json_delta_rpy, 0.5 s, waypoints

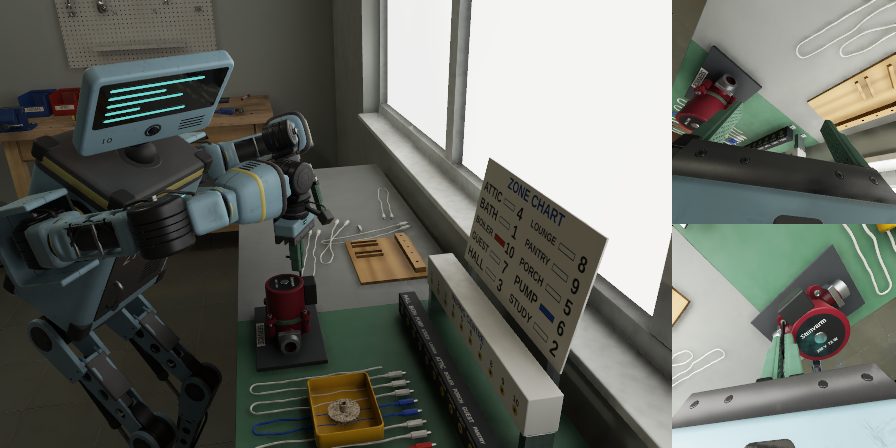R 512 4 162, 0 0 -100, 1 -100 0, 4. L 446 192 199, 32 -15 -94, 42 91 0, 110. Base. Camera 997 -986 737, -33 85 -40, 94 35 -4

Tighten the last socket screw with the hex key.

{"right": {"position": {"x": 2.6, "y": 4.2, "z": -0.1}, "rotation": {"roll": -0.1, "pitch": 0.0, "yaw": -67.6}, "grip": 0.00}, "left": {"position": {"x": 0.1, "y": 0.0, "z": 0.4}}}
